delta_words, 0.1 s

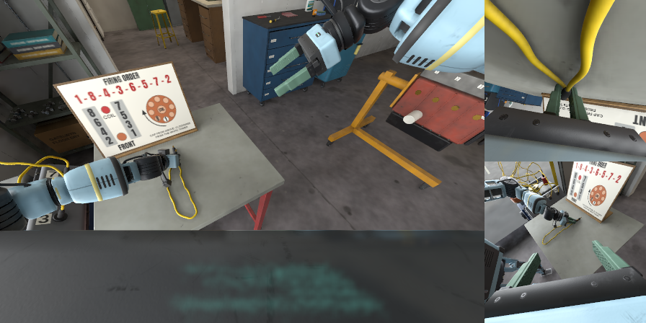R 88 186 405, -77 64 0, 1 0 100, 100. L -307 562 470, 0 65 76, -100 0 0, 16. Base. Head 0 52. Camera 1418, 0 79 62, 100 0 0

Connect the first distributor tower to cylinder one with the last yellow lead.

L close 16
